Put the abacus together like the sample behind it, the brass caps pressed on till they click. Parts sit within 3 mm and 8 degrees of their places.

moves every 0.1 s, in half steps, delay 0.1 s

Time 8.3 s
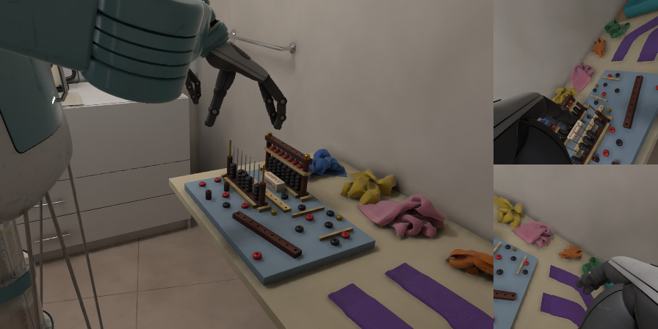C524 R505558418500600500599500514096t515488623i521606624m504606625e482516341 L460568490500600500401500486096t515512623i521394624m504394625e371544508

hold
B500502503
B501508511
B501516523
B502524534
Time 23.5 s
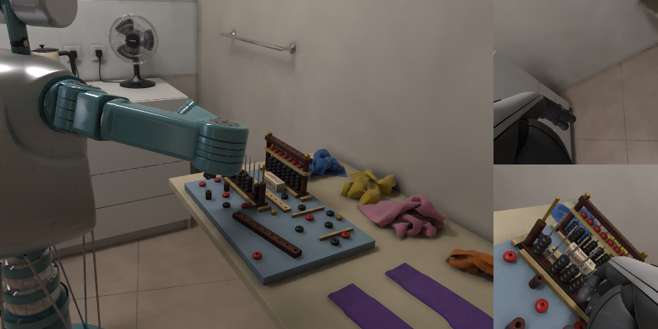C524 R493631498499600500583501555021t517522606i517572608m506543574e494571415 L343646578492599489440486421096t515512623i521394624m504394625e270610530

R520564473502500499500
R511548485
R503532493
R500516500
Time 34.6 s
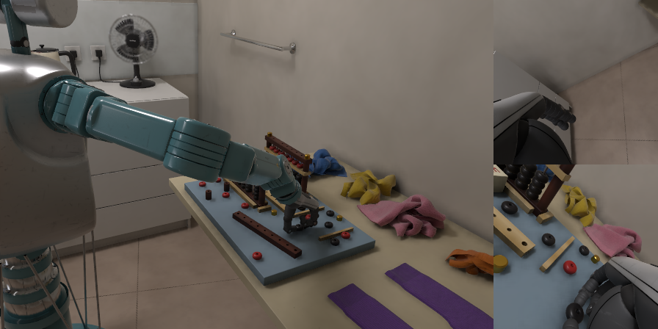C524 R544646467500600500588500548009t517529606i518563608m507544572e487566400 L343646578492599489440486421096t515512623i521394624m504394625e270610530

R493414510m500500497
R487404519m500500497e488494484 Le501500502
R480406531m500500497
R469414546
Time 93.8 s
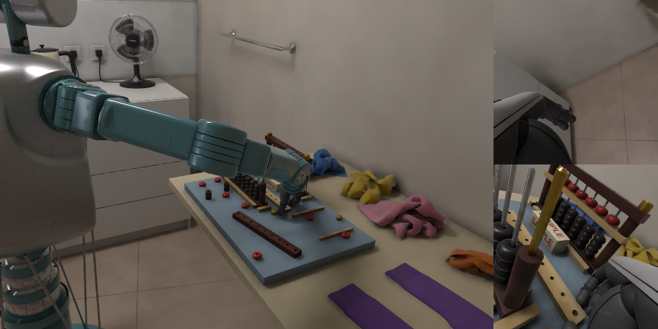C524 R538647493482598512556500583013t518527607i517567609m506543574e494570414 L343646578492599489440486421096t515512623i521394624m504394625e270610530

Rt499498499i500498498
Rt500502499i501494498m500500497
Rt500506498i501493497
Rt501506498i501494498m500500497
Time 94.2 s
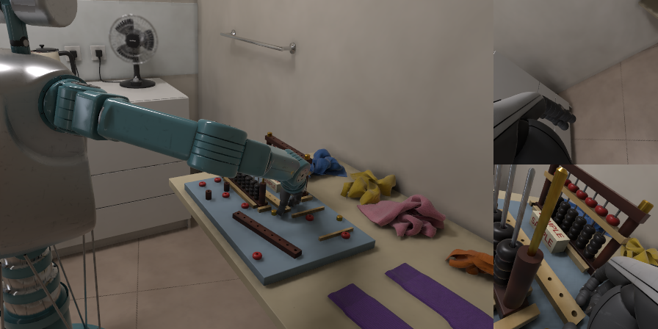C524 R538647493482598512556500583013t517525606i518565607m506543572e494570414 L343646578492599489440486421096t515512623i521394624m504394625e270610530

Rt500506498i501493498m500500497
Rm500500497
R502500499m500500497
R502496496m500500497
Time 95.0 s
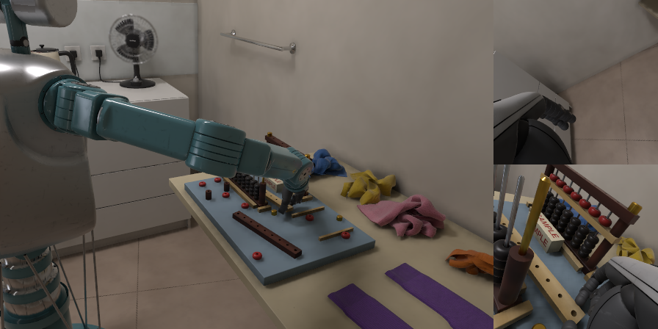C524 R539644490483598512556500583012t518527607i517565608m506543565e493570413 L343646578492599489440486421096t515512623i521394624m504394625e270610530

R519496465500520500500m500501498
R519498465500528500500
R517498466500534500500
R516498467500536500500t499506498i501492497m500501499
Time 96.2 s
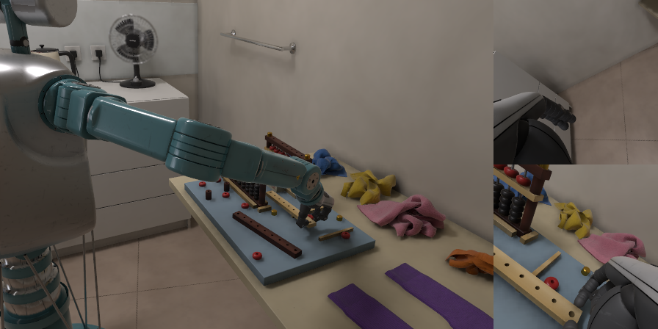C524 R552641467489598518584500553011t516528607i518563608m506545562e487566401 L343646578492599489440486421096t515512623i521394624m504394625e270610530

R503506493
R500504497
hold
hold
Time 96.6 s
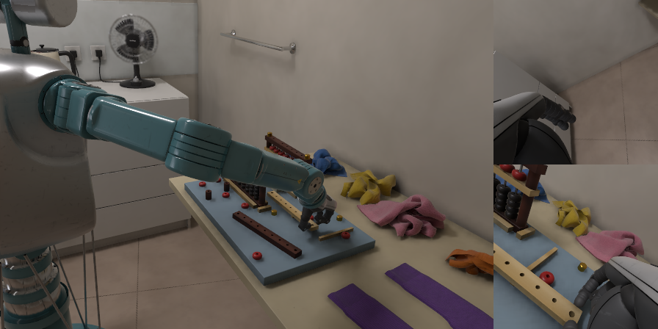C524 R552642465489598518584500554011t516528607i518563608m506545562e487566401 L343646578492599489440486421096t515512623i521394624m504394625e270610530

hold
Rt501503499i501497499
R500498500t501500500i500499500
Rt500499500i500501500
R500496500t499497500i499502500
R500496500t499497500i500503500
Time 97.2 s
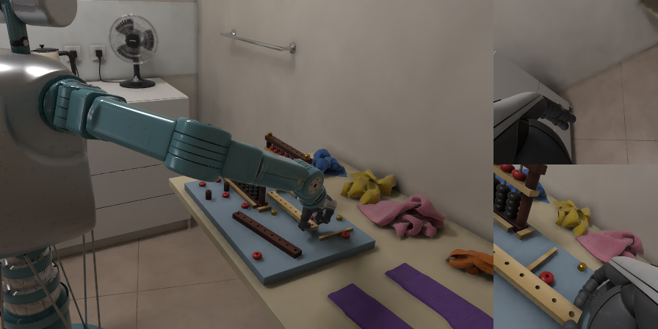C524 R552642465489598518584500554012t517527607i518563608m506545562e487566401 L343646578492599489440486421096t515512623i521394624m504394625e270610530

R498492501t499494501i499507500m500499503
R498484504499502498500t500494500i499508500m500499506
R494476512495502496500t500496499
R481476538488502494500m500500506
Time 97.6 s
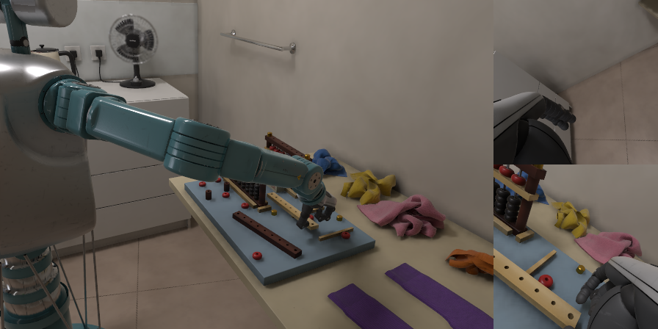C524 R552639466490598516585500553022t516521607i517571608m506544567e487565400 L343646578492599489440486421096t515512623i521394624m504394625e270610530

R467482565481504491500m500500506
R462492581476506487500m500500505
R462500581475508486500
R467508567481506487500m500500502
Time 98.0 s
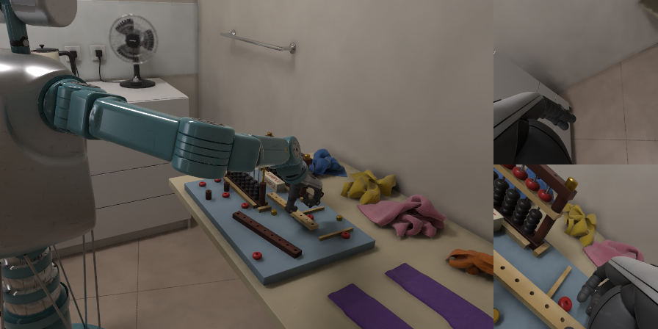C524 R545637479497600503586501550022t516520606i517572608m506544573e489566404 L343646578492599489440486421096t515512623i521394624m504394625e270610530

R475516552486504490500
R486520529491504494500
R494520512e509502520
R498514501499500498500
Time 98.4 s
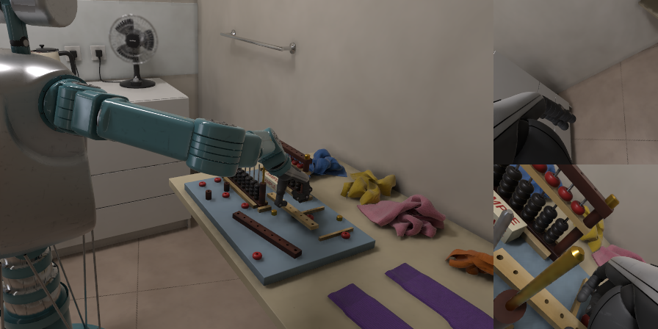C524 R541641487503600494588500547022t516520606i517572608m506544574e494569413 L343646578492599489440486421096t515512623i521394624m504394625e270610530

R500504500
hold
hold
R500510500500498500500
R498518501500496500500
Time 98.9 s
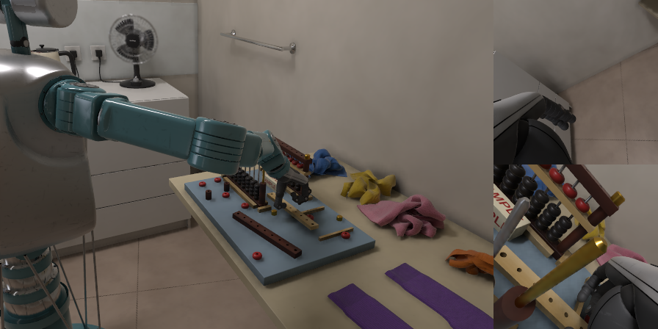C524 R541641488504600494588500547022t516520606i517572608m506544574e494569414 L343646578492599489440486421096t515512623i521394624m504394625e270610530

R498520501
R500516500500498500500
R499510498
hold
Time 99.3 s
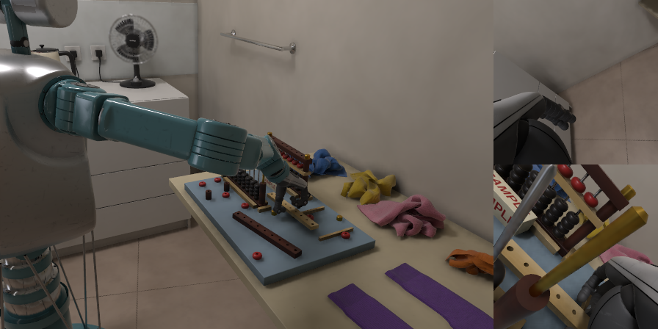C524 R541645488504600494587500549022t516520606i517572608m506544574e494570414 L343646578492599489440486421096t515512623i521394624m504394625e270610530

hold
hold
Rt501506500i501494500
Rt501511500i501488500
Rt501511500i501488500
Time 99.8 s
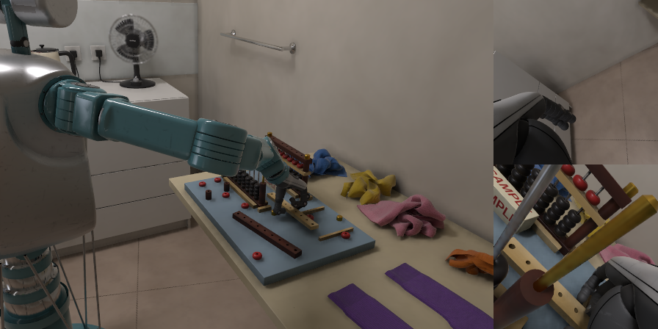C524 R541645488504600494587500549019t517523606i517570608m506544574e494570414 L343646578492599489440486421096t515512623i521394624m504394625e270610530

Rt501508500i501494500
Rt500499499i500498498
Rt500500498i501494496m500500498
Rt500504496i502490494m500500497
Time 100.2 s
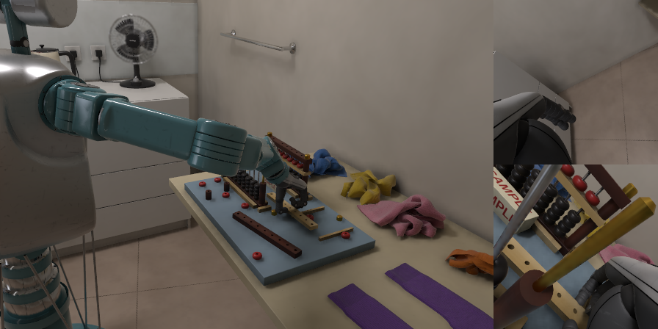C524 R541645488504600494587500549011t517528607i518564608m506544574e494570414 L343646578492599489440486421096t515512623i521394624m504394625e270610530

Rt501507496m500500497
Rt501510496i502489495m500500497
Ri502488495m500500497
Rm500500497
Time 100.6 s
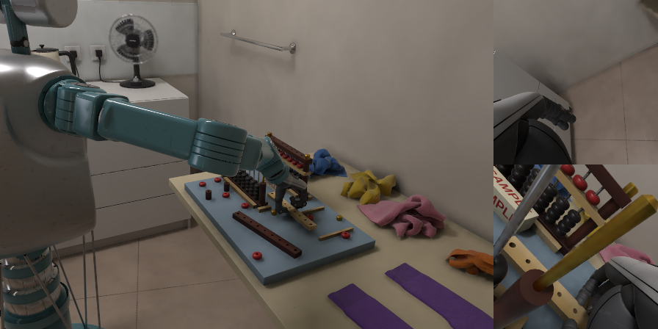C524 R541645488504600494587500549010t518528607i518563608m507544570e494570414 L343646578492599489440486421096t515512623i521394624m504394625e270610530

R501498502m500500497
R501494502
R500490500m500500497
R499486498
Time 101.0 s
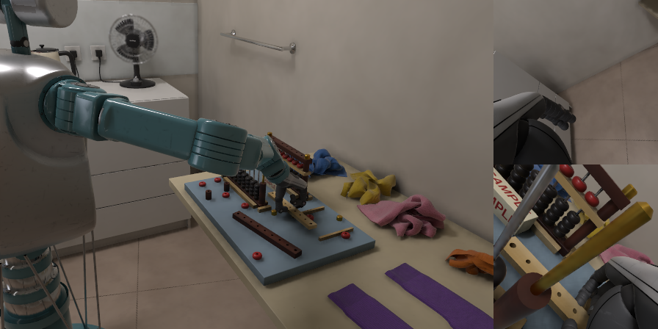C524 R541644488504600494587500549010t518528607i518563608m507544567e494570414 L343646578492599489440486421096t515512623i521394624m504394625e270610530

R500478500t499509495m500500497
R500476500
R500482500
R500490500m500501498
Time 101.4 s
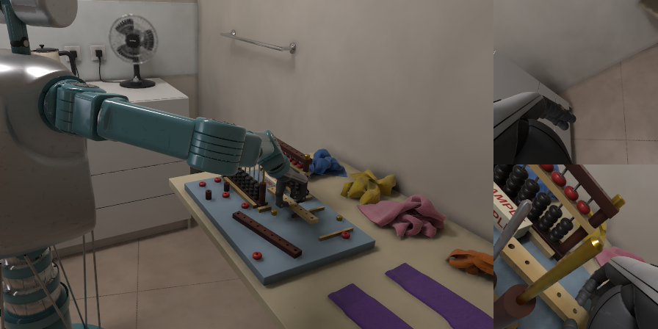C524 R541640488504600494587499549010t518529607i518563608m507544564e494569413 L343646578492599489440486421096t515512623i521394624m504394625e270610530

R500494500
hold
hold
hold
R500482500
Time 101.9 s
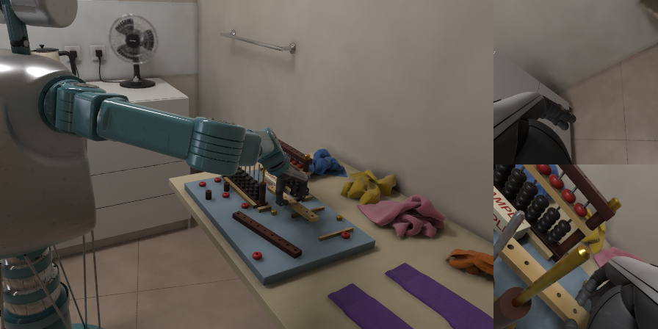C524 R541639488504600494587500549010t518529607i518563609m507545563e494568413 L343646578492599489440486421096t515512623i521394624m504394625e270610530

R498462501501500502500
R496436505
R491416509501498502500
R483406517502496503500
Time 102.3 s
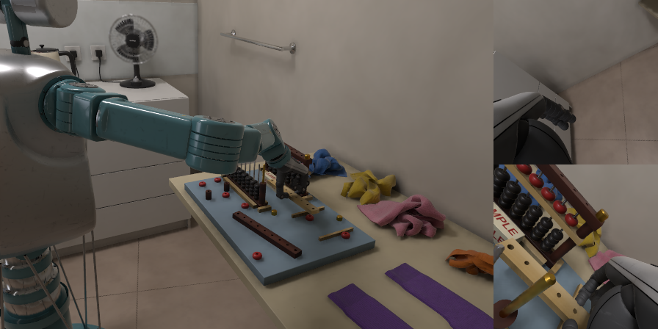C524 R540632488503600494587500549010t518529607i518563609m507545562e493567411 L343646578492599489440486421096t515512623i521394624m504394625e270610530

R471410525504498502500
R459422536504498502500
R447436547502498503500
R438458558502498503500
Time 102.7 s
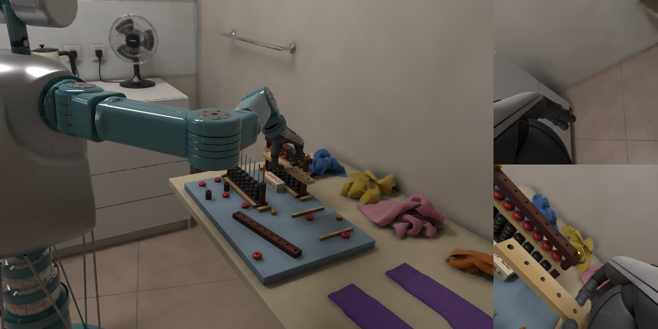C524 R535613493502600497586500551010t518529607i518563609m507545562e493564411 L343646578492599489440486421096t515512623i521394624m504394625e270610530

R431476566504498502500e518488546
R427490566504498502500
R429496565502498503500
R436506558502498503500
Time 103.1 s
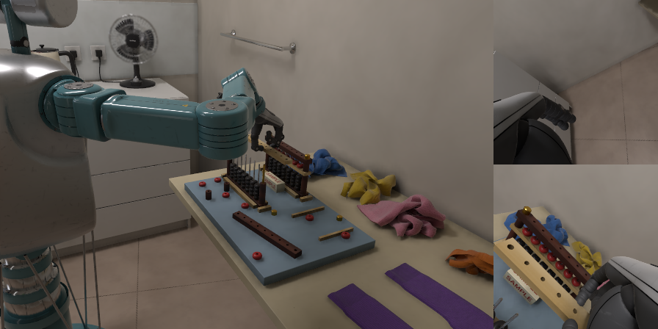C524 R520607506501600499585500552010t518529607i518563609m507545562e496562420 L343646578492599489440486421096t515512623i521394624m504394625e270610530

R449512549502498503500
R468518530
R485522513
R497516502
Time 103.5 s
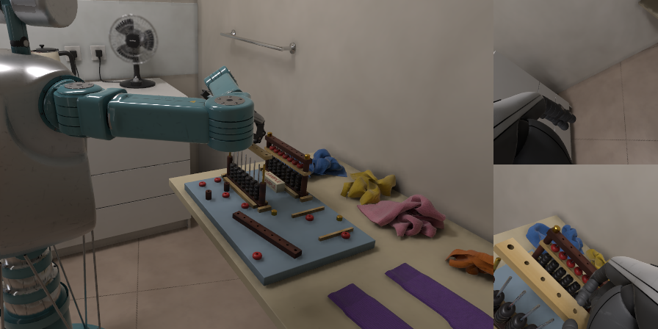C524 R509609516499600501585501553010t518529607i518563609m507545562e499563430 L343646578492599489440486421096t515512623i521394624m504394625e270610530

hold
hold
hold
R500504500502500499500
R500510500
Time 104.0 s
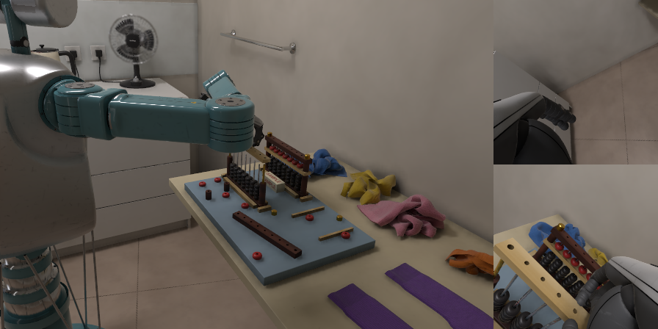C524 R509611517499600501585501553010t518529607i518563609m507545562e499564430 L343646578492599489440486421096t515512623i521394624m504394625e270610530

R500514500
R501514502
R500512500
R498510501
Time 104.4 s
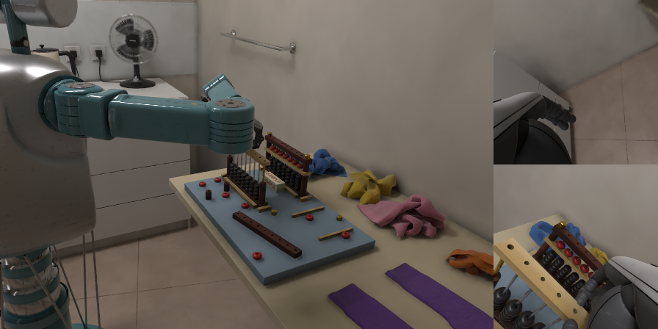C524 R509614517499600501585500553010t518529607i518563609m507545562e499565430 L343646578492599489440486421096t515512623i521394624m504394625e270610530

R500506500
R500504500
hold
hold
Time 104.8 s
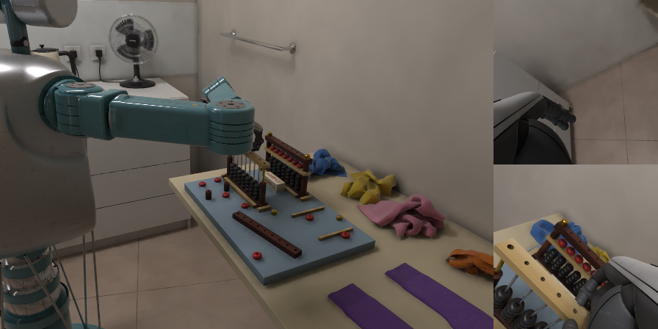C524 R509615517499600501585500553010t518529607i518563609m507545562e499565430 L343646578492599489440486421096t515512623i521394624m504394625e270610530

hold
R500504500
R500510500
R500520500
R500530500
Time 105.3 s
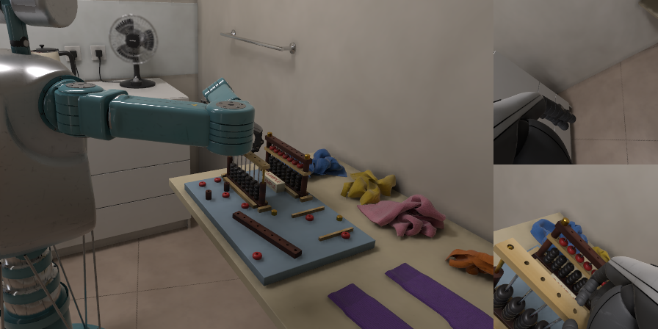C524 R509616517499600501585500553010t518529607i518563609m507545562e499565430 L343646578492599489440486421096t515512623i521394624m504394625e270610530

R500542500
R500546500e501506504
R500538500e501502504
R500522500e500506503
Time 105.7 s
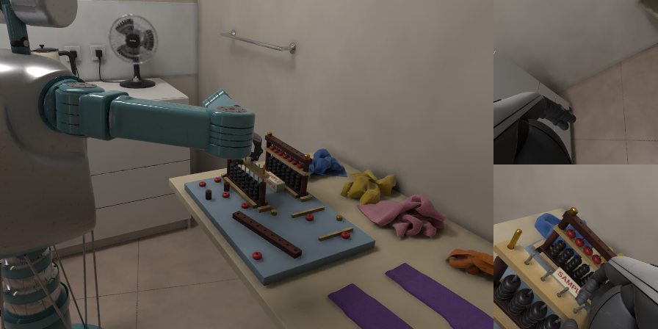C524 R509624517499600501585500553010t518529607i518563609m507545562e499567430 L343646578492599489440486421096t515512623i521394624m504394625e270610530

R500512500
hold
hold
hold
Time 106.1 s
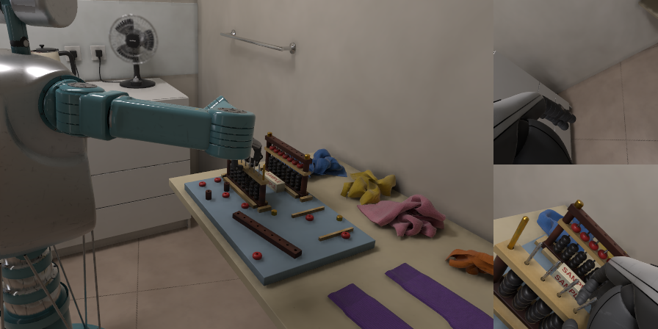C524 R509627517499600501585500553010t518529607i518563609m507545562e499568431 L343646578492599489440486421096t515512623i521394624m504394625e270610530

R500498500t500504498i501493497
Rt500499500i500499500
R500496500i500501500
Rt500498500i500502500
R500496500t500498500i500503499
R500492500t500497500i500503500
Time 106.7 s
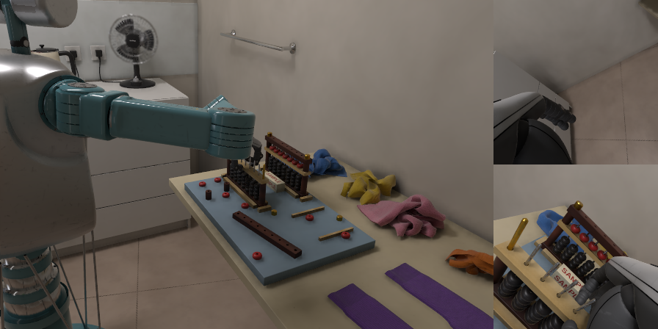C524 R509627517499600501585500553012t517527607i517565609m507545562e499568431 L343646578492599489440486421096t515512623i521394624m504394625e270610530

R500478500t499493500i499508499m500499504
R498462501500502500500t499496500i499506500m500499506
R491438501500508500500i499504499m500501507
R479424505500512500500t500500499m500500506
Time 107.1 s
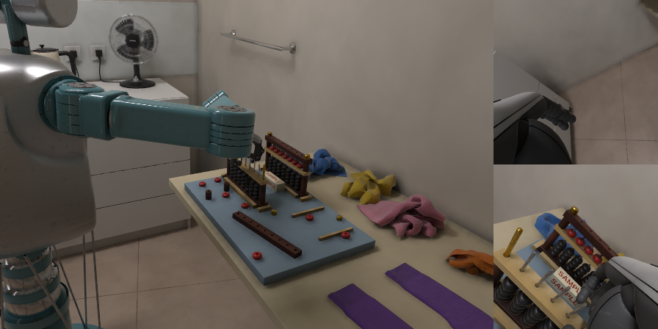C524 R509622517499600502585500553021t517522607i517571608m507544566e499567430 L343646578492599489440486421096t515512623i521394624m504394625e270610530

R452434512500512500500m500500506
R425462519497514500500e506482557
R413506522497516500500e505494573
R413542522498516501500
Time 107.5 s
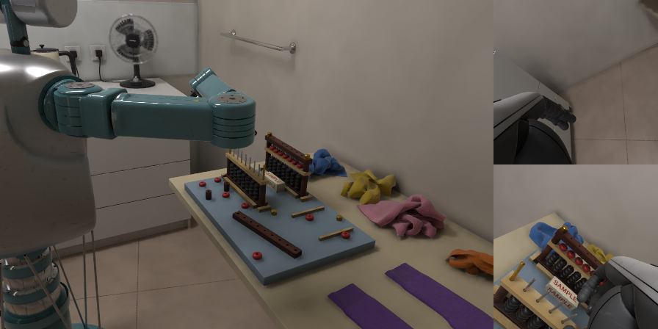C524 R497610520500600501590500543021t517522606i517572608m507544573e500563441 L343646578492599489440486421096t515512623i521394624m504394625e270610530

R419566521498516501500
R428576516499516498500
R442586514500516500500
R456590511500514500500e485548555
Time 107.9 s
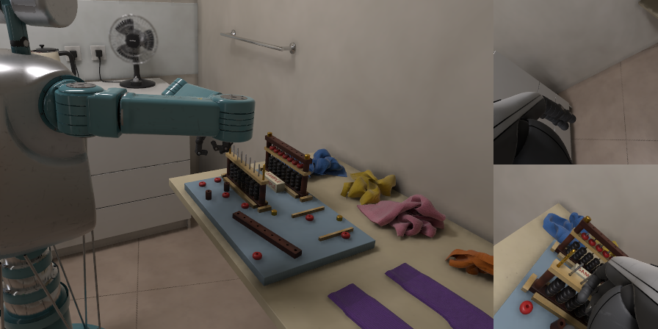C524 R482621523500600501594500534021t517522606i517572608m507544574e499568454 L343646578492599489440486421096t515512623i521394624m504394625e270610530

R473582507500512500500e486540539
R485568503500508500500
R494548502500506500500
R497532500
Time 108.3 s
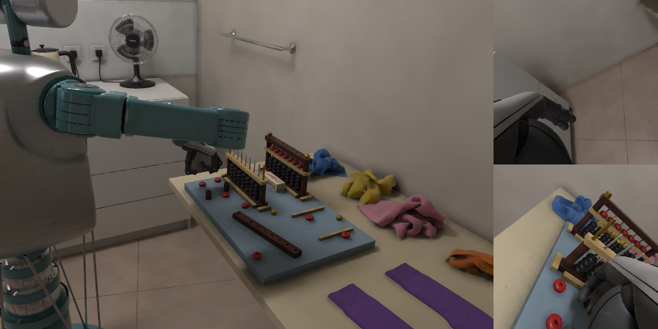C524 R475640525500600500597500525021t517522606i517572608m507544574e496579463 L343646578492599489440486421096t515512623i521394624m504394625e270610530

R500516500
hold
hold
R500500500
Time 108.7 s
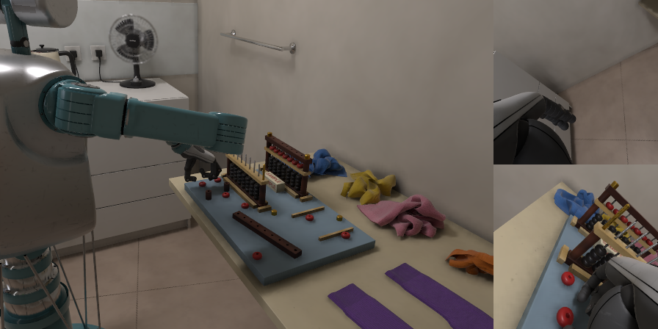C524 R475643525500600500597500524021t517522606i517572608m507544574e495580463 L343646578492599489440486421096t515512623i521394624m504394625e270610530

hold
R500506500t501505500i501494500
R501516502t501511500i502489500
R500522503t500502500i500498500
R501522502i500499500
R500516500t500499500i500497500
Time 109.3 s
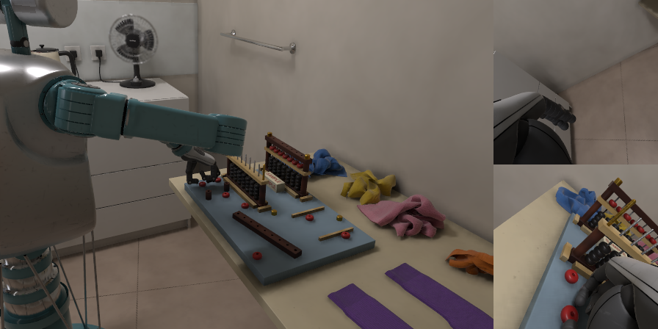C524 R475646525500600500597500524012t517528606i518566608m507544574e495582463 L343646578492599489440486421096t515512623i521394624m504394625e270610530

hold
Rt500504500
Rt500502500i500499500
Rt500502499i500498499
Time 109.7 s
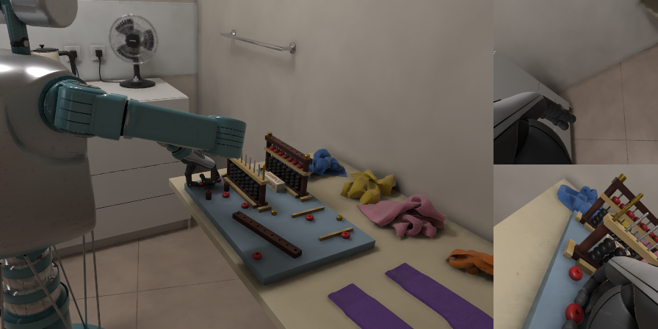C524 R475648525500600500597500524011t518527606i518563608m507544574e495583463 L343646578492599489440486421096t515512623i521394624m504394625e270610530

Rt500504499i501496498m500500497
R500492500t500505498i501494497
R500478500500498500500m500500497
R503454500500496500500t500505498i501493498m500500497
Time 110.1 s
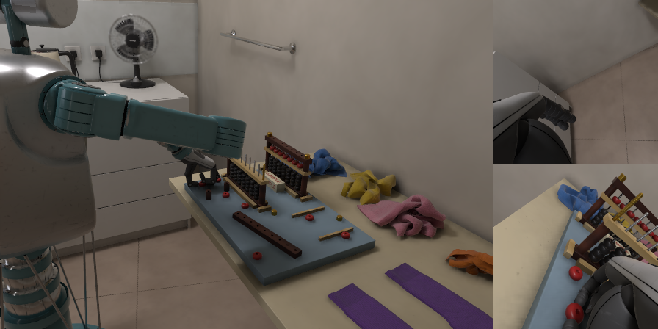C524 R475647525500600500597500524009t517529606i518563608m507544572e495582463 L343646578492599489440486421096t515512623i521394624m504394625e270610530

R506430501500492500500m500500497e512458489
R513412505500488500500m500500497e514444485
R521404509500484500500m500500497
R532406514498484501500
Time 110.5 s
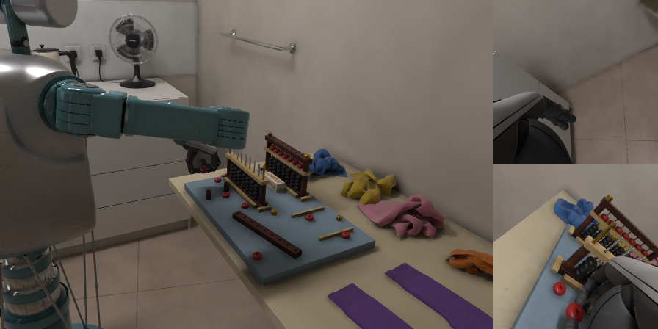C524 R477634526500600501596500529008t517530606i518563608m507544568e497575461 L343646578492599489440486421096t515512623i521394624m504394625e270610530

R546412516498484501500m500500497
R561426521500484500500
R572442525500484500500m500500497
R572466525500486500500e502478482
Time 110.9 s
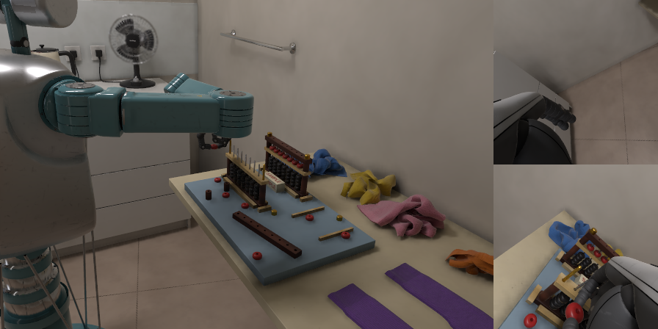C524 R488614530500600500591500542008t518530606i518563608m507544565e499564454 L343646578492599489440486421096t515512623i521394624m504394625e270610530

R561492523502490499500
R540512516502494499500
R519522506
R506520501500498500500
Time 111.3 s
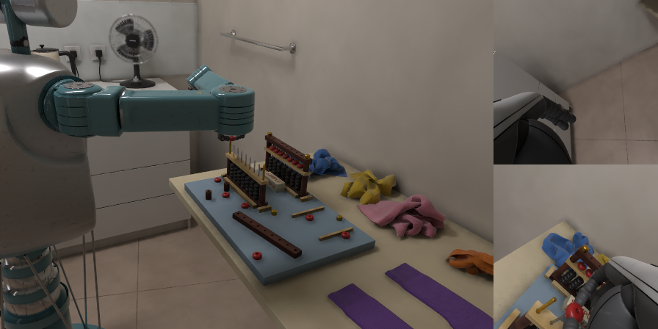C524 R499613534500600500588500548008t518530606i518563608m507544563e499564452 L343646578492599489440486421096t515512623i521394624m504394625e270610530

hold
hold
hold
R500504500
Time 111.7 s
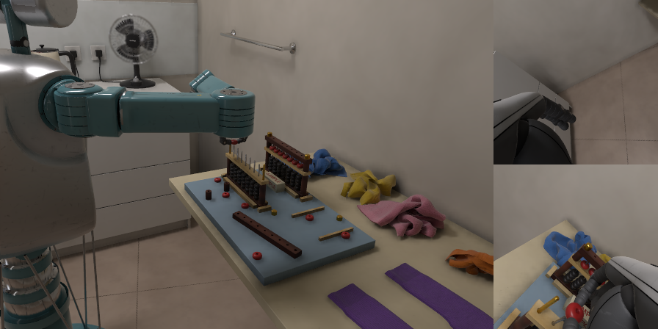C524 R499615534500600500587500548008t518530606i518563608m507544563e499564452 L343646578492599489440486421096t515512623i521394624m504394625e270610530

R501510502
R501518502
R500522500
R500532500
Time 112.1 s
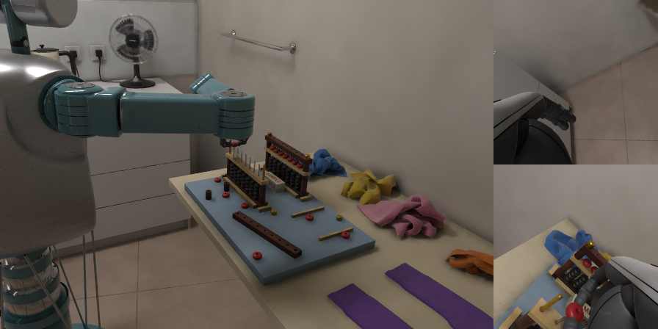C524 R499617534500600500588500548008t518530606i518563608m507544563e499565452 L343646578492599489440486421096t515512623i521394624m504394625e270610530

R500538500
R500532500
R500522500
R500512500
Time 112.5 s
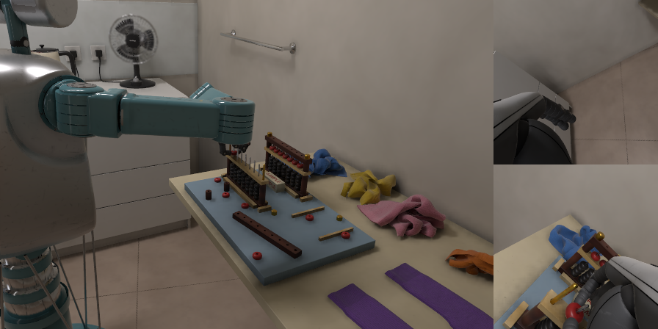C524 R499624534500600500588500548008t518530606i518563608m507544563e499568452 L343646578492599489440486421096t515512623i521394624m504394625e270610530

hold
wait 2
R500498500t500502499i501496498
Rt500499500i500499500
R500498500i500501500
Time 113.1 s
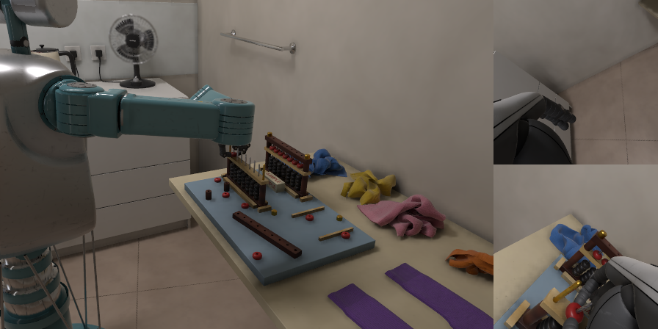C524 R499625534500600500587500548009t518530606i518563609m507544563e499569452 L343646578492599489440486421096t515512623i521394624m504394625e270610530

R500498500t500498500i500501500
R500494500t500498500i500502500
R500490500t500497500i500503500
R502480499t499493500i499509499m500499504
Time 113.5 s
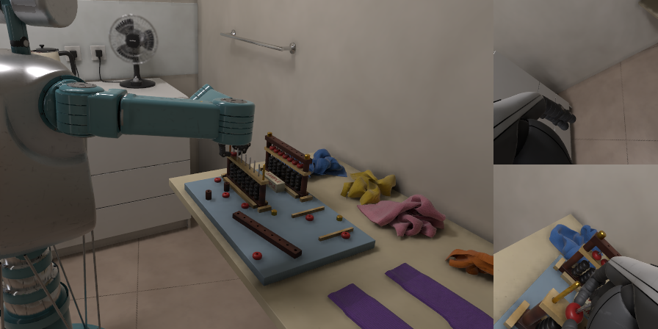C524 R499624534500600500587500548011t518528607i518565609m507544563e499569452 L343646578492599489440486421096t515512623i521394624m504394625e270610530

R505466494t499494501i499507499m500499507
R521450478t499496500m500499507e504472470
R540444460m500500506
R559456441m500501505
